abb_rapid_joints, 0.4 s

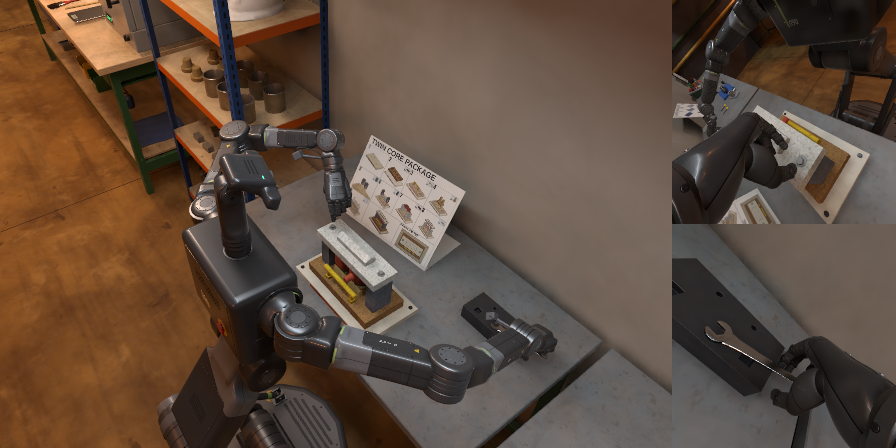R joints 84 51 -108 58 95 -27 -3, 631 -441 893, 8 -8 -99, 98 17 6, 30, tips 15 24 124, 24 69 126, 6 69 125, -10 40 66, -21 39 60. L joints 96 54 -84 106 128 -81 -62, 364 163 1099, 0 0 -100, 41 91 0, 13, tips 15 -27 125, 15 -67 126, 6 -44 74, -10 -40 66, -21 -39 59. Torso joints 341. Base. Camera -285 -828 2185, 40 60 -69, 83 -56 0
T_ROB_R: MoveAbsJ [84.4,51.4,-108.3,58.4,95.5,-27.2,-2.8], vmax, fine, tool0;
T_ROB_R: g_MoveTo 30.0;
T_ROB_R: Set_thumb [14.8,24.1,124.0];
T_ROB_R: Set_index [24.1,68.7,125.5];
T_ROB_R: Set_middle [6.4,69.4,125.2];
T_ROB_R: Set_ring [-9.5,40.0,65.9];
T_ROB_R: Set_little [-21.0,38.8,59.7];
T_ROB_L: MoveAbsJ [96.1,54.1,-83.8,105.9,128.4,-81.1,-61.9], vmax, fine, tool0;
T_ROB_L: g_MoveTo 13.1;
T_ROB_L: Set_thumb [14.7,-27.0,124.7];
T_ROB_L: Set_index [14.8,-66.7,125.8];
T_ROB_L: Set_middle [6.4,-43.6,73.8];
T_ROB_L: Set_ring [-10.0,-40.2,65.9];
T_ROB_L: Set_little [-21.4,-39.5,59.4];
Set_torso [341.2];
Set_base [0.0,0.0,0.0];

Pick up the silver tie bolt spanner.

T_ROB_R: MoveAbsJ [83.2,50.4,-105.9,56.0,99.3,-29.2,-9.2], vmax, fine, tool0;
T_ROB_R: g_MoveTo 29.5;
T_ROB_R: Set_thumb [15.0,24.3,123.7];
T_ROB_R: Set_middle [6.5,68.8,125.3];
T_ROB_R: Set_ring [-9.5,40.1,65.3];
T_ROB_R: Set_little [-20.6,38.6,59.8];
T_ROB_L: Set_thumb [15.0,-26.4,124.9];
T_ROB_L: Set_index [14.1,-66.5,125.5];
T_ROB_L: Set_middle [6.3,-43.7,74.0];
T_ROB_L: Set_ring [-10.0,-40.2,66.6];
T_ROB_L: Set_little [-21.5,-39.3,60.0];
